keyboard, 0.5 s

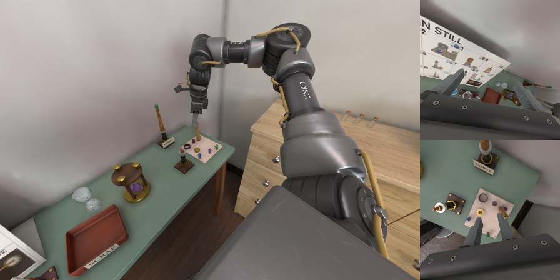R -70 342 552, -17 99 1, -3 -2 100, 34. L -551 165 8, -22 78 59, 51 -43 75, 110. Base. Head -42 39. Camera 493, 0 63 77, 100 0 0

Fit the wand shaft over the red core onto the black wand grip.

R> d6 f8 w33 q5 l8
